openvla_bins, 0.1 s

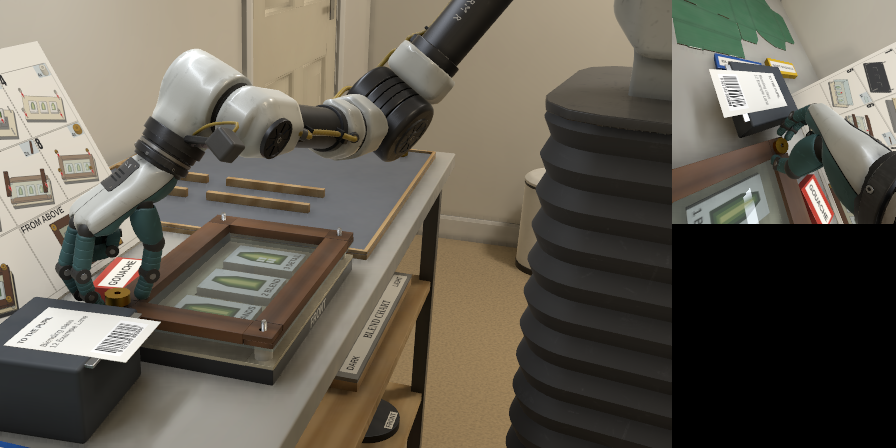R -223 69 836, -3 93 36, -87 15 -47, 32, tips 15 23 124, 24 70 125, 6 70 125, -10 41 65, -22 39 59. Base. Camera 434, 3 -94 -35

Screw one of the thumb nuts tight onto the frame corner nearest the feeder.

128 128 128 129 94 115 85 128 128 128 128 128 128 128 128 128 128 127 129 128 128 128 128 128 128
